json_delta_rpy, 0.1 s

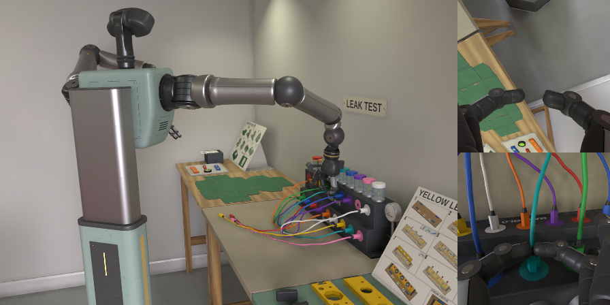R 342 -669 138, 11 13 -99, 80 58 16, 1, tips 0 -11 129, 23 78 145, 0 7 130, -23 78 145. L 431 123 319, 0 0 -100, -10 100 0, 20, tips 0 20 129, 23 -103 129, 0 -18 131, -23 -102 129. Base. Camera -1257 -885 628, 91 35 -20, 35 -93 -4

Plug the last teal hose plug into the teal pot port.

{"right": {"position": {"x": 2.9, "y": -1.4, "z": 0.0}, "grip": 0.00, "middle": {"middle_x": 0.0, "middle_y": -0.8, "middle_z": -1.4}}, "left": {"position": {"x": 0.2, "y": 0.4, "z": -0.1}, "grip": 0.16}}
